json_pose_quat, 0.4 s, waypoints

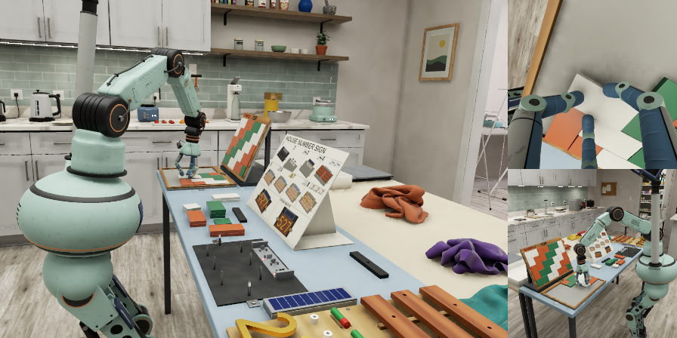R 345 454 835, -14 2 -99, 98 -12 -15, 37, tips 0 -21 143, 28 8 146, -28 9 146. Base. Camera -75 -1190 1232, 41 89 -21, 91 -41 3
{"arm": {"position": [0.345, 0.454, 0.835], "rotation": [0.056, -0.748, -0.660, 0.047], "gripper": 0.037, "thumb": [0.000, -0.021, 0.143], "index": [0.028, 0.008, 0.146], "middle": [-0.028, 0.009, 0.146]}, "base": [0.000, 0.000, 0.000]}

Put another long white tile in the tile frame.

{"arm": {"position": [0.342, 0.453, 0.838], "gripper": 0.046, "thumb": [0.000, -0.036, 0.146], "index": [0.030, 0.016, 0.146], "middle": [-0.030, 0.017, 0.146]}}
